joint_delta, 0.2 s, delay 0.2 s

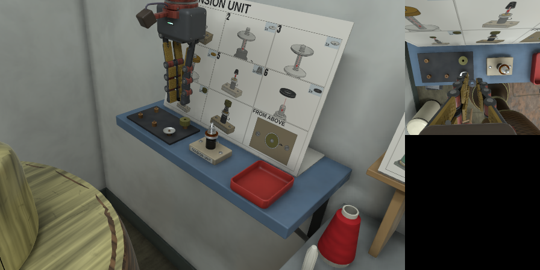R joints -9 8 34 102 -1 37 23, 519 78 116, 0 -1 -100, -23 -97 1, 15. Torso joints 256. Base. Camera -24 -294 409, 74 43 -51, 52 -85 5

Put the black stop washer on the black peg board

R420559508463510467571496 T503 B500500500
